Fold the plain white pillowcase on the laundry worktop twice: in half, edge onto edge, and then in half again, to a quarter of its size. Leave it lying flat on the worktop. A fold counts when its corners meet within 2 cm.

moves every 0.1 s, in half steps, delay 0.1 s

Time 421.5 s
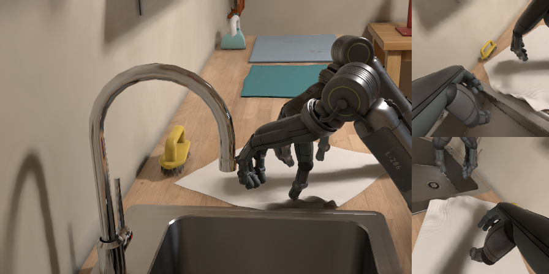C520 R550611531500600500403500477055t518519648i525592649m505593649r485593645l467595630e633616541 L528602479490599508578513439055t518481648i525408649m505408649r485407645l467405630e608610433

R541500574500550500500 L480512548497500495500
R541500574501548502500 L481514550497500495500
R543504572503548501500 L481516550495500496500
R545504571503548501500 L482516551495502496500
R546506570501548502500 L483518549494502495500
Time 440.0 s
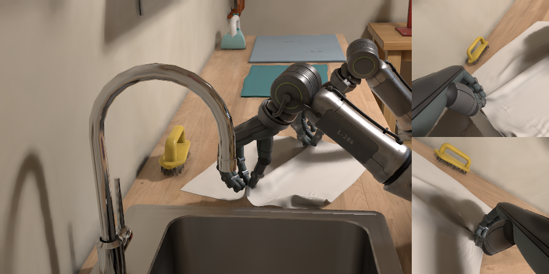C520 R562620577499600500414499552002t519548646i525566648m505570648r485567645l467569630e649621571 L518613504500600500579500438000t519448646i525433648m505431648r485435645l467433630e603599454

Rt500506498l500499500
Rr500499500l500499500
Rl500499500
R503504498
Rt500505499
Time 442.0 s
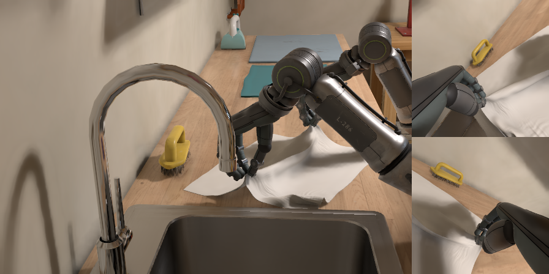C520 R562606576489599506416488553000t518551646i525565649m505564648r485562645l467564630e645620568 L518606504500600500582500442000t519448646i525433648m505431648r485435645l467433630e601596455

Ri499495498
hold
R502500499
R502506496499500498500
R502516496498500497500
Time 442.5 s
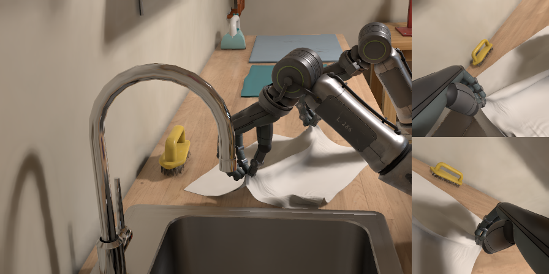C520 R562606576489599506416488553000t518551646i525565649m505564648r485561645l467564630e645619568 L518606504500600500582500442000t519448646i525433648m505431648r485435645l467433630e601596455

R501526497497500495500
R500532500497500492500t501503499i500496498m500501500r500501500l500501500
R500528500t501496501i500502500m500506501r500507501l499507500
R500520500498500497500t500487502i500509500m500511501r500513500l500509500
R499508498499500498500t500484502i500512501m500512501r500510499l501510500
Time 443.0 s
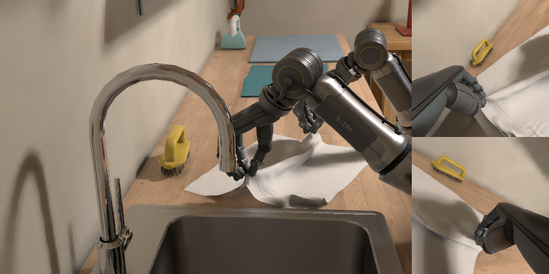C520 R562611576493600505416492553001t518549646i525566649m505568648r485566645l467568630e646620568 L518606504500600500582500442000t519448646i525433648m505431648r485435645l467433630e601596455

R496498501r500510500l501508500
R493488505l500508500
R482482513
R467484526500502500500
R449492538498502497500
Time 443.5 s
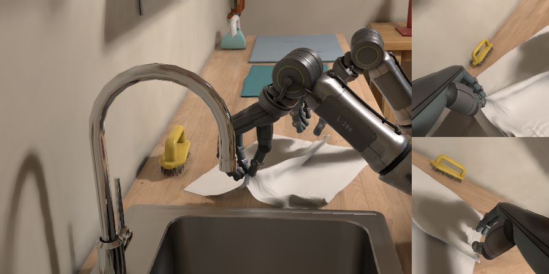C520 R560611577494600504416493553026t518534648i525577649m505578649r485578645l467580630e645619570 L518606504500600500582500442000t519448646i525433648m505431648r485435645l467433630e601596455

R437506549497504495500
R432522549495502493500
R443536544497502495500
R457540532498502497500
R476538519
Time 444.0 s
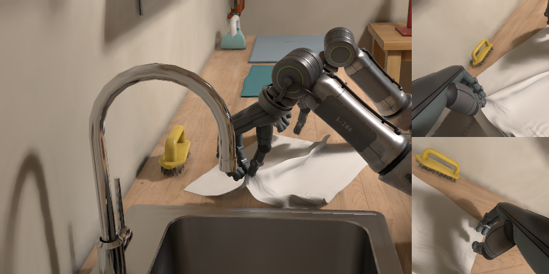C520 R548614586498600502416497555026t518534648i525577649m505578649r485578645l467581630e639613580 L518606504500600500582500442000t519448646i525433648m505431648r485435645l467433630e601597455

R488530508
R497524502
R497516499
R496508501500498500500
R491504504500496500500
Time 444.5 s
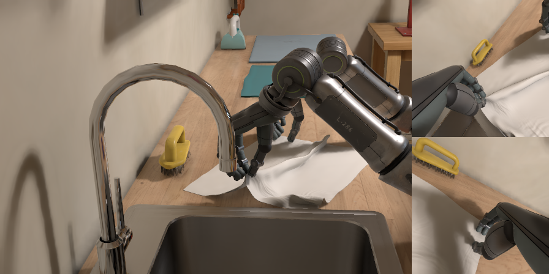C520 R546619588498600501417498555026t518534648i525577649m505578649r485578645l467581630e640613581 L518606504500600500582500442000t519448646i525433648m505431648r485435645l467433630e601597455

R477504509500492500500
R466504514500490500500
R454502517500486500500
R447502518500486500500i501501500
R444502517501484502500
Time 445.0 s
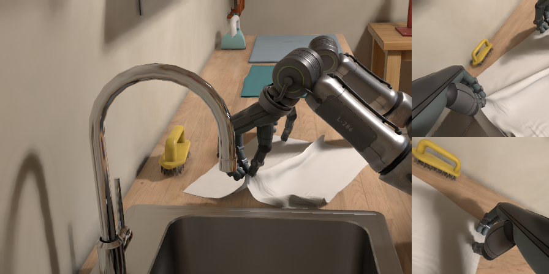C520 R540619590499600501413499550027t517533648i525577649m505578649r485578645l467581630e637611584 L518606504500600500582500442000t519448646i525433648m505431648r485435645l467433630e601596455

R451502514501486502500
R462502509i500502500
R475498505499492503500t501502500
R487490502
R501480497
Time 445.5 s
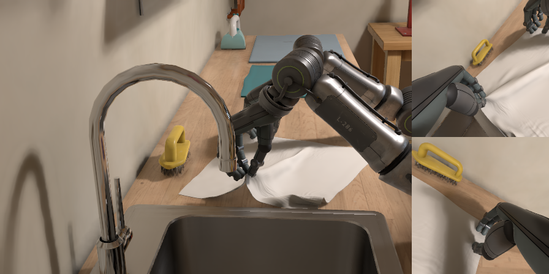C520 R532619593499600501410499543027t518533648i525579649m505578649r485578645l467581630e632606587 L518606504500600500582500442000t519448646i525433648m505431648r485435645l467433630e601596455

R518472490501500502500i500499500
R543468478501504502500
R574474463500506500500t500499500
R601484449500508500500
R620494441500508500500
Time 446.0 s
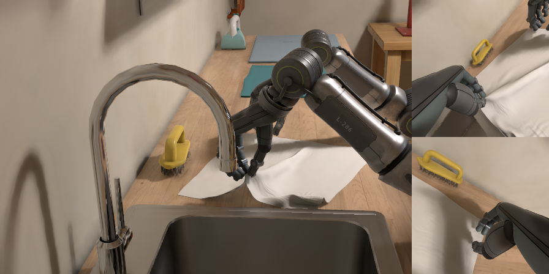C520 R538615590498600501410498544026t518534648i525578649m505578649r485578645l467581630e633607587 L518606504500600500582499442000t519448646i525433648m505431648r485435645l467433630e601597455

R619502440500508500500
R603510448499506498500
R575512460501506497500
R546512475
R526510485
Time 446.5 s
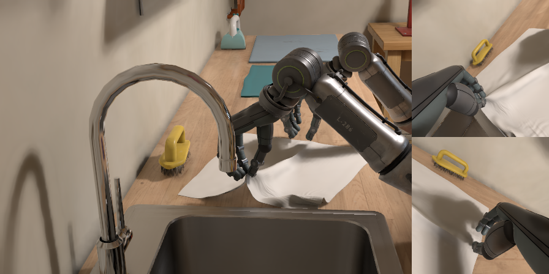C520 R557616580497600501413497548026t518534648i525578649m505578649r485578645l467581630e646617578 L518606504500600500582500442000t519448646i525433648m505431648r485435645l467433630e601596455

hold
hold
hold
hold
R503496498
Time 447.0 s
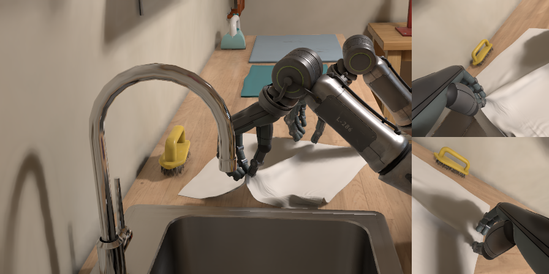C520 R559617579498600501413498549026t518534648i525578649m505578649r485578645l467581630e647619575 L518606504500600500582500442000t519448646i525433648m505431648r485435645l467433630e601596455

hold
R501500497
R494506495
R492510491
R490514492
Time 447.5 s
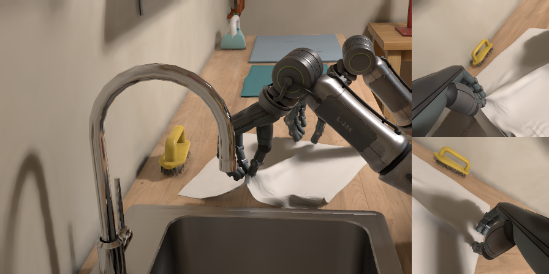C520 R559618579498600501413498549026t518534648i525578649m505578649r485578645l467581630e647619575 L518606504500600500582500442000t519448646i525433648m505431648r485435645l467433630e601596455

R493512493500500500500
R497510495
R499506496
hold
R501506497
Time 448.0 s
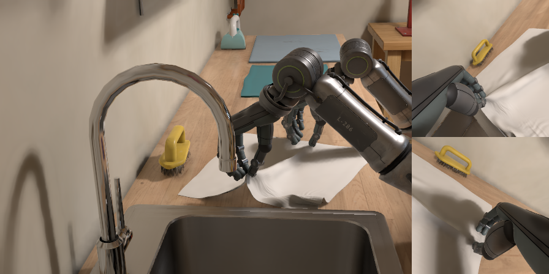C520 R557619578498600501413498549026t517534648i525578649m505578649r485578645l467581630e647619573 L518606504500600500582500442000t519448646i525433648m505431648r485435645l467433630e601596455

hold
hold
Rt501502500i500498500m500498500r500498500l500498500
Rt501504500m500499500r500495500l500494500
Rt502510498i499496499m500498499
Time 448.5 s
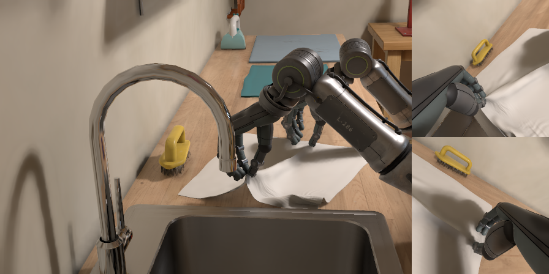C520 R557619578499600501413498549025t517534648i525577649m505577649r485577645l467580630e647619573 L518606504500600500582500442000t519448646i525433648m505431648r485435645l467433630e601596455

R502504499t502514497i499494498m500497499r500496500
Ri500494498l500498500
Ri500496499m500498500
R503502498t501504499i500497500m500498500r500498500l500498500
R505504497
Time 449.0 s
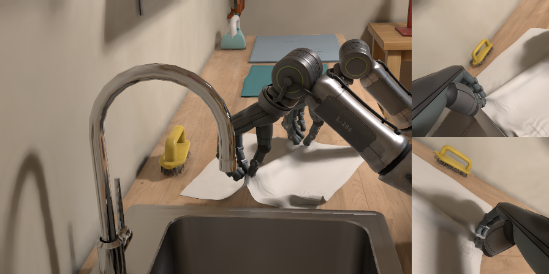C520 R557620578498600501413498549008t519546645i525571647m505573648r485572645l467574630e647619573 L518606504500600500582499442000t519448646i525433648m505431648r485435645l467433630e601596455

Rt500503499i500497500m500498500r500498500l500498500
Rt500503499r500498500
R503506498m500498500l500498500
R503506498499500498500i500498499
Rt500502500r500499500
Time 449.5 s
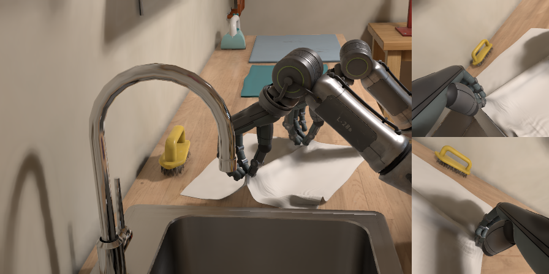C520 R557620578498600501413497549003t519549644i525568648m505571647r485569645l467571630e647620573 L518606504500600500582500442000t519448646i525433648m505431648r485435645l467433630e601596455

Ri500498500
Rt500502500
Rt500502500m500499501r500499500l500499500
Rt500503500i500498500
Rt500503499m500498500r500498500l500498500
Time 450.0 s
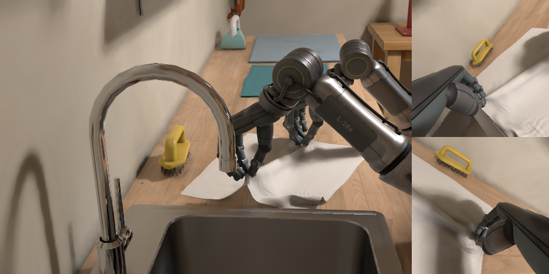C520 R557620578498600501413498549000t519550645i525567647m505569647r485568645l467570630e647620573 L518606504500600500582500442000t519448646i525433648m505431648r485435645l467433630e601596455

Rt500504499i500497499
Rm500498500r500498500l500498500
hold
R503504498i500498500
Rt500503499r500499500
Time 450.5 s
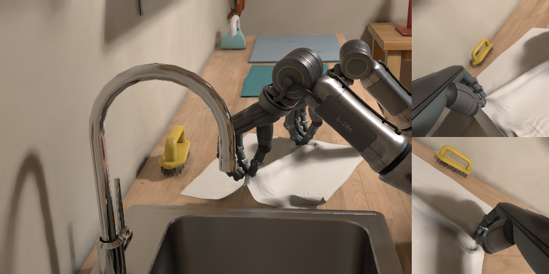C520 R557620578498600501413498549000t519552645i525565647m505566647r485565645l467567630e647620573 L518606504500600500582500442000t519448646i525433648m505431648r485435645l467433630e601596455

Rl500499500
Ri500497500m500499501
Rt500503499
R503504498r500499500
R503502498r500498500l500499500
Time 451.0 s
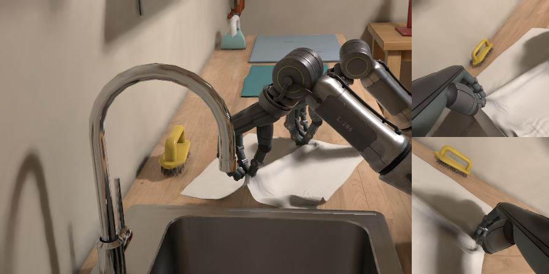C520 R557620578498600501413498549000t519552645i525564648m505565648r485564645l467567630e647619573 L518606504500600500582500442000t519448646i525433648m505431648r485435645l467433630e601596455

R503500498t500503499
R503492498500500500500
R505480497501500502500l501499500
R505462497503500505500m500499500
R505442497505500507500
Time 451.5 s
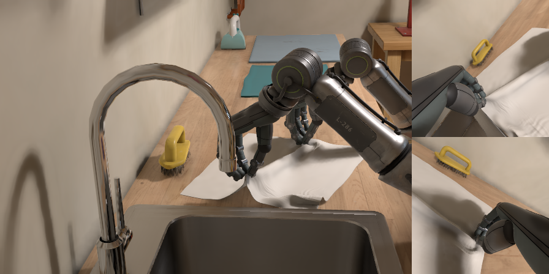C520 R557619578498600501413498549000t518552645i525564648m505566648r485562645l467565630e647619573 L518606504500600500582499442000t519448646i525433648m505431648r485435645l467433630e601596455

R505430497504500509500
R502432496504500509500
R503444498t500492503i500502501m499502501r500499500l500499500
Rt500495503i500499501m499498501r500498500l500497500
Rt500498502i500497501m500497501r500499500l500499500
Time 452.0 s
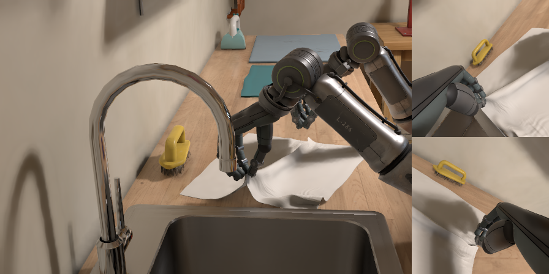C520 R557607578493600504413492549000t518548647i525565649m505566649r485562645l468564630e643617575 L518606504500600500582500442000t519448646i525433648m505431648r485435645l467433630e601596455

R501492497t500503501i500495500m500495500
Rt500502499i500498499m500499499
Rt500507498i499496498m500498499
Rt501509497i499495498m500498499
R498502501t501505498i500498499m500501500r500503500l499503500
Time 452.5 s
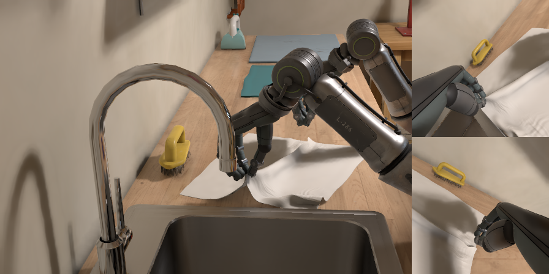C520 R557606578493600504413492549000t518550647i525562649m505561648r485561645l468564630e641616576 L518606504500600500582500442000t519448646i525433648m505431648r485435645l467433630e601596455

R491510504499498498500t500495500i500505500m500508501r500508500l500506500
R477520513498498494500t500488501i500512501m500512501r500512500l498511500
R463532521497498492500t500488501i500510500m500510500r500510500l500510500
R454540525497498492500
R452548526495498493500m500502500
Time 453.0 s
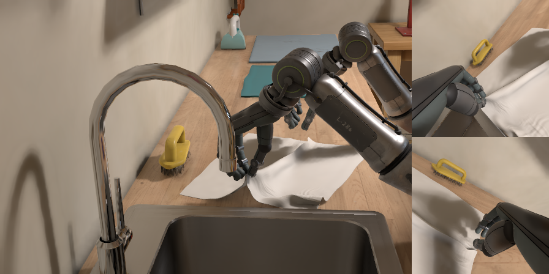C520 R554609580496600503412495548016t518539648i525573649m505572649r485574645l466575630e641615578 L518606504500600500582500442000t519448646i525433648m505431648r485435645l467433630e601596455

R459546521497498495500
R467542516498498497500
R481532508
R491524504
R496514501
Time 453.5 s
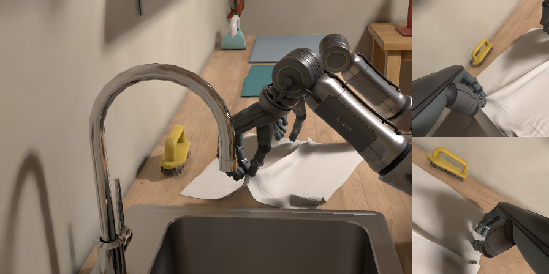C520 R547618584499600501412499547018t518538648i525574649m505573649r485575645l467576630e640613580 L518606504500600500582500442000t519448646i525433648m505431648r485435645l467433630e601597455

R494506502500498500500
R486500505500496500500
R474500508500494500500
R466500511500492500500
R465500512500490500500t500501500
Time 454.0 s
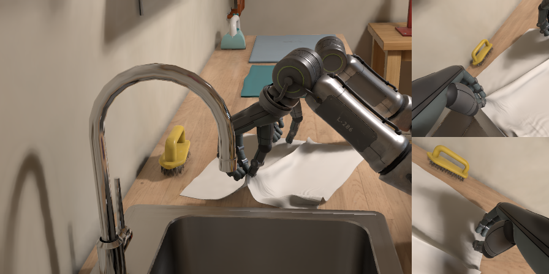C520 R544619585499600500411499545018t518537648i525574649m505573649r485575645l467576630e639613581 L518606504500600500582500442000t519448646i525433648m505431648r485435645l467433630e601596455

R470500509
R477500506501494502500
R490494502t501501500
R497486499
R508478494
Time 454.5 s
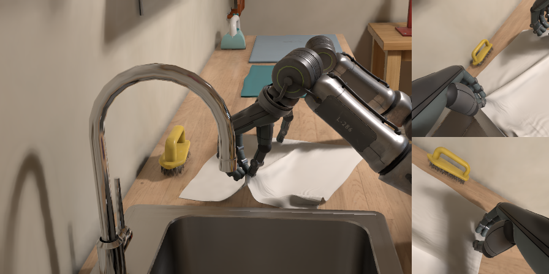C520 R539619587500600500409500541018t518538648i525573649m505573649r485575645l467576630e636610584 L518606504500600500582500442000t519448646i525433648m505431648r485435645l467433630e601596455

R523472487
R546476475500502500500
R567486466500504500500t500499500
R570496464500506500500
R560504468
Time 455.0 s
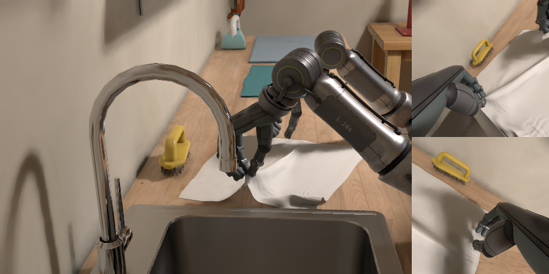C520 R545616584499600501409499542018t518538648i525573649m505573649r485575645l467576630e637611583 L518606504500600500582499442000t519448646i525433648m505431648r485435645l467433630e601597455

R543508475
R527508483
R515506490499502498500
hold
hold
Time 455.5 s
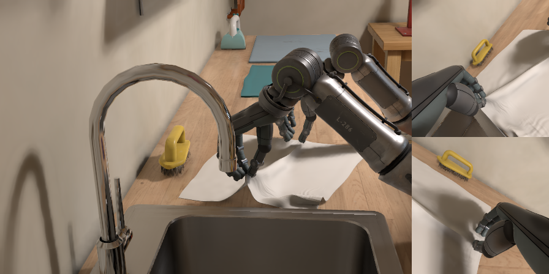C520 R552617580499600501410499544018t518537648i525573649m505573649r485575645l467576630e643616578 L518606504500600500582499442000t519448646i525433648m505431648r485435645l467433630e601596455

hold
R501502497498500497500
R499506496498500494500
R499510496
R501510494
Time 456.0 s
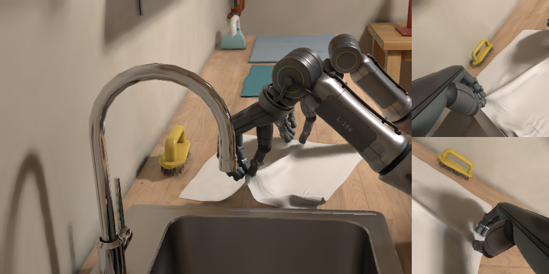C520 R552618580501600499410501544018t518537648i525573649m505573649r485575645l467576630e643616578 L518606504500600500582500442000t519448646i525433648m505431648r485435645l467433630e601596455

R502510496499500498500
hold
hold
hold
hold
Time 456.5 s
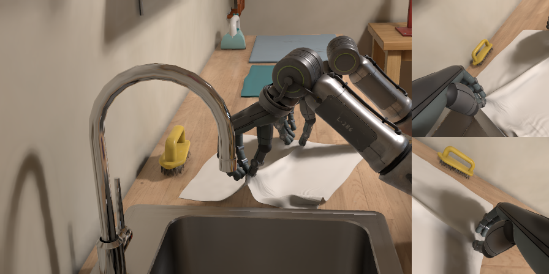C520 R552619579502600499410502544018t518537648i525573649m505573649r485575645l467576630e642616577 L518606504500600500582500442000t519448646i525433648m505431648r485435645l467433630e601596455

Rr500497500l500498500
Rt500505499i500499500m500499500r500494500l500495500
Rt501511497i500496499m500498499
Rt501513496i500494498m500497499
R503502498l500499500
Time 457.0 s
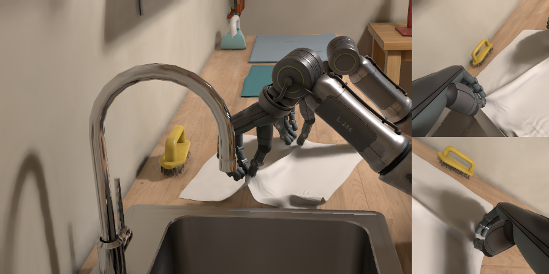C520 R552619579502600499410502544009t519545646i525571648m505572648r485569645l467572630e642616578 L518606504500600500582500442000t519448646i525433648m505431648r485435645l467433630e601596455

hold
Rl500499500
hold
hold
Rt500502500r500499500
